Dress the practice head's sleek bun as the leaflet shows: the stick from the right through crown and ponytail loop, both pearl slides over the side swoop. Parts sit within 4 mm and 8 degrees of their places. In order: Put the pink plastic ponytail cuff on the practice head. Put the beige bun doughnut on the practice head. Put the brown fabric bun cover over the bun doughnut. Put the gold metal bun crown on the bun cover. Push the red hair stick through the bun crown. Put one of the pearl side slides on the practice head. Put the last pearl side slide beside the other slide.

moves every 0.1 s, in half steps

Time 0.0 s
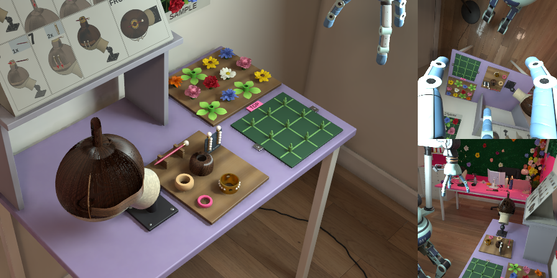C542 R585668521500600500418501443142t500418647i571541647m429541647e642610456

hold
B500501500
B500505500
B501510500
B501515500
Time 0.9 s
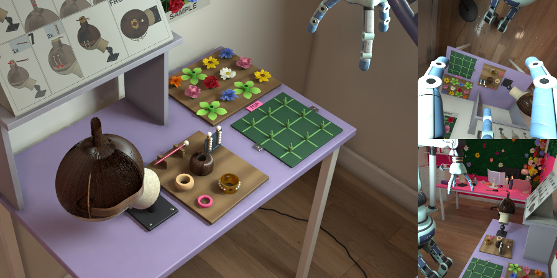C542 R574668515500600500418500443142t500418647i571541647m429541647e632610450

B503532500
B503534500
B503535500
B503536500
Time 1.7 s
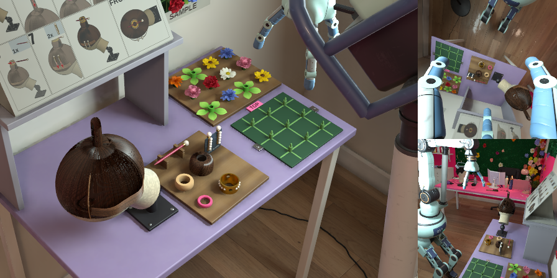C542 R547668499500600500418501443142t500418647i571541647m429541647e605610435

B502530500
B502527500
B502524500
B502520500
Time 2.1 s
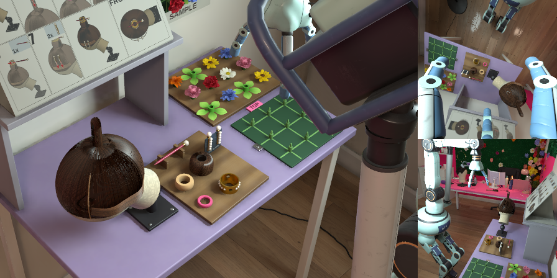C542 R537668493500600501418501443142t500418647i571541647m429541647e594610428

B501515500
B501511500
B501506500
hold
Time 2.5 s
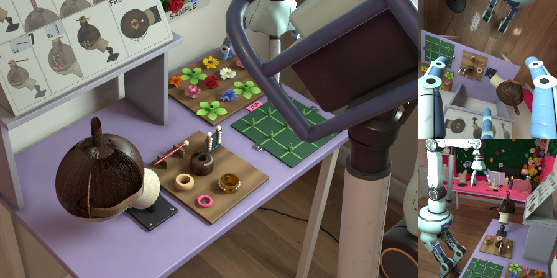C542 R532668490501600501418501443142t500418647i571541647m429541647e590610426

hold
hold
hold
hold
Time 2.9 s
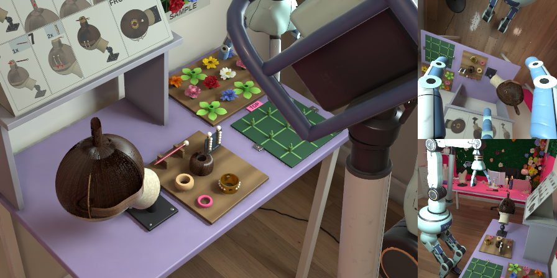C542 R533668490500600500418501443142t500418647i571541647m429541647e590610426

hold
hold
R495526505500498500500t500509500i492495500m508495500
R488554512500496500500t500512500i490494500m510494500
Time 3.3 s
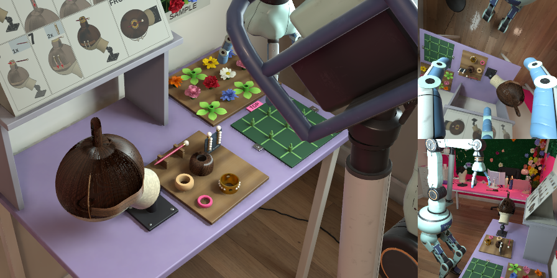C542 R532672491500600500419501442136t500424647i566538647m434538647e590610426

R483572517500492500500t500511500i491495500m509495500
R479582520500490500500t500508499i491495499m509495499
R479588520500490500500t500506500i491495500m509495500
R479592520500488500500t500505500i491495500m509495500
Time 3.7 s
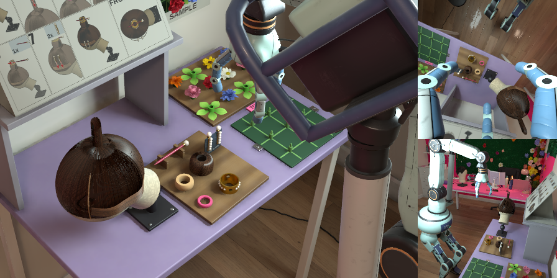C542 R527690495501600500423501436111t500435647i554531647m446531647e585611432

R477594521500486502500t500506500i490494500m510494500
R478594523500486502500t500507500i490494500m510494500
R480594522502486500500t500508500i490494500m510494500
R479594520502486500500t500508500i490494500m510494500
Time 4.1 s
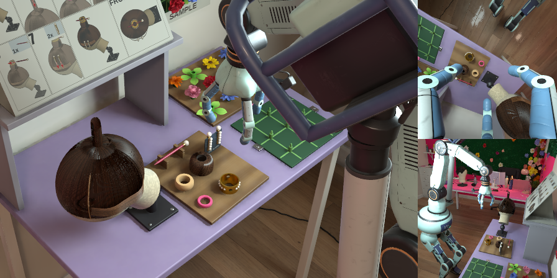C542 R522711500501600500431501428086t500444647i542524647m458524647e577614441

R477592521500484502500t500508500i490494500m510494500
R477594521500484502500t500508500i489494500m511494500
R478594523502486502500t500509500i490494500m510494500
R478594523502486502500t500512500i495497500m505497500
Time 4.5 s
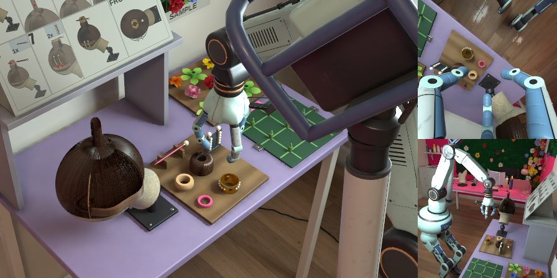C542 R517732505501600500440500420060t500455647i530517647m470517647e567620451

R477592521500486500500t500512500i496498500m504498500
R477590521500488500500t500512500
R479586520500490502500t500506498i489494496m511494496
R483578517502492502500t500504500i499500500m501500500
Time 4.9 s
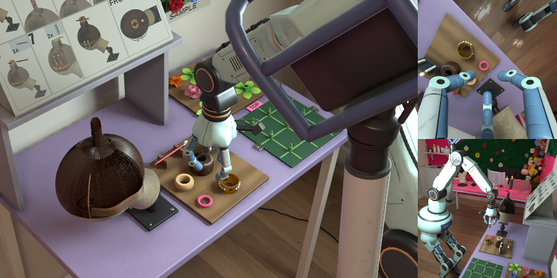C542 R513752510501600499447500415042t500467646i523514645m477514645e557630462

R487564515502494502500
R488550512500496502500
R493528507
R498508502i501500500m499500500
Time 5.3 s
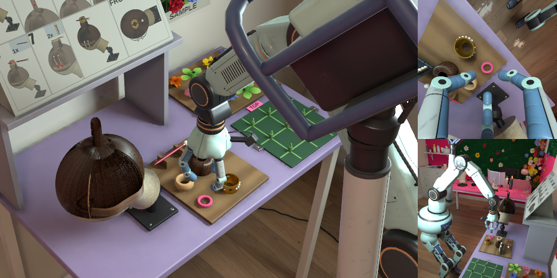C542 R511761512500600499449499414046t500469647i527516647m473516647e552636468

hold
hold
R496526499502494500500
R496552499502490500500
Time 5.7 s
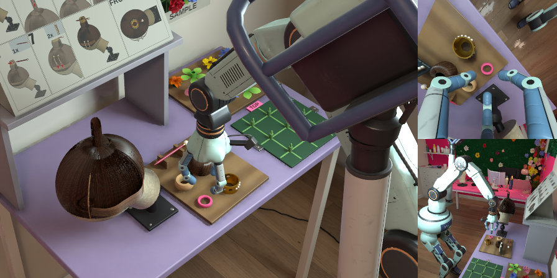C542 R510765512500600500452500412047t500469647i527516647m473516647e551637469

R496558499500492500500
R498556500500496500500
R500548500
R502542500
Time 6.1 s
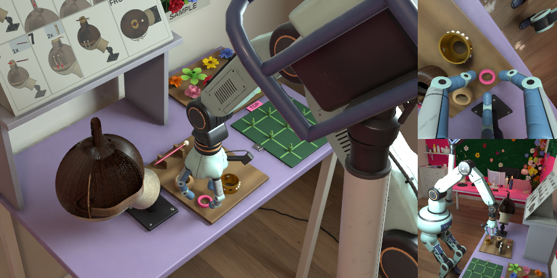C542 R510776512500600500454500411047t500469647i527516647m473516647e546645473

R500530500
R500522500
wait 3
R502502500
R502498500
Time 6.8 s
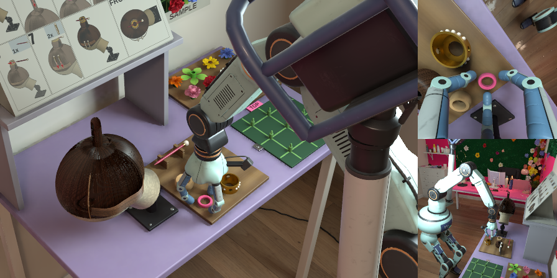C542 R510779512500600500454500411047t500469647i527516647m473516647e545647475

hold
R500498500
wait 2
Rt500505500i496498500m504498500
hold
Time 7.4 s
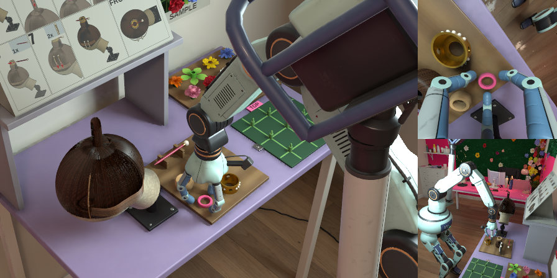C542 R510779512500600500454500411045t500470647i527515647m473515647e545647474

Rt500506500i496497500m505498500
Rt500505500i496497500m504497500
Rt500505500i496498500m504497500
Rt500505500i495498500m504497500
